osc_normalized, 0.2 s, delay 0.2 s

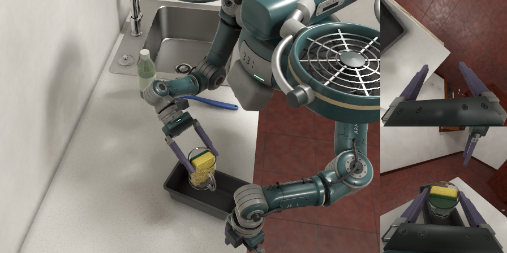R 317 32 183, -8 86 -50, 100 10 0, 76. L 397 295 157, 0 0 -100, 0 100 0, 80. Camera 779 620 1144, -39 -55 -74, -81 58 0

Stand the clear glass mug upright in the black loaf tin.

[-0.010, 0.001, -0.173, 0.000, 0.000, 0.000, -0.65, 0.000, 0.000, 0.000, 0.000, 0.000, 0.000, -1.00]
